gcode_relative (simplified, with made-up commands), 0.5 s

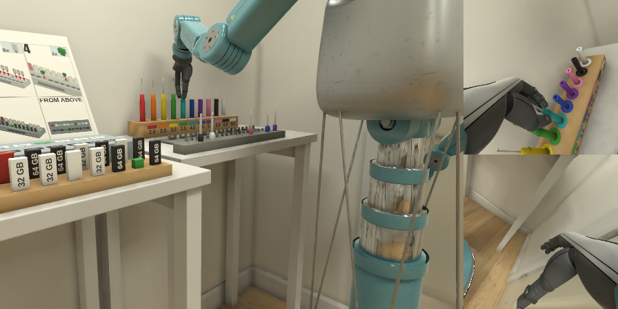R 151 -290 570, 1 0 -100, 100 1 1, 96, tips 15 -12 123, 21 106 124, 4 106 125. L 628 215 925, 3 -1 -100, -96 27 -3, 16, tips 15 -33 124, 24 -63 125, 6 -64 126. Base. Camera -417 802 962, 78 -59 -19, -60 -80 2

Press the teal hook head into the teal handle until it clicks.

T2 G91 G1 X-0.1 Y-0.1 Z-1.1 A0.0 B0.0 C0.0 S4.0
T2 M100 (thumb) 0.1 -5.1 0.0
T2 M100 (index) 0.4 5.1 0.0
T2 M100 (middle) 0.0 5.5 -0.6
